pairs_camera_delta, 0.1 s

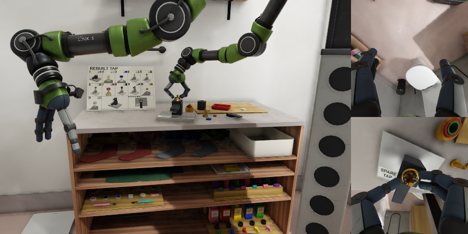R 9 -102 1362, 0 97 25, 95 -7 30, 33, tips 0 -25 130, 12 25 131, -12 24 131. L -295 61 629, -1 97 24, 81 15 -56, 126, tips 0 75 145, 12 -74 147, -12 -74 147. Base. Camera 344, 1 -97 -24

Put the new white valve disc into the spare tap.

R: position x=-1 y=+4 z=+2 rotation rx=+0.1 ry=+0.0 rz=+0.0 grip=-10 thumb thumb_x=+0 thumb_y=+5 thumb_z=+0 index index_x=+0 index_y=-4 index_z=+0 middle middle_x=+0 middle_y=-4 middle_z=+0 | L: position x=+0 y=+0 z=+0 | base forward=+0 left=+0 turn_left=+0.0
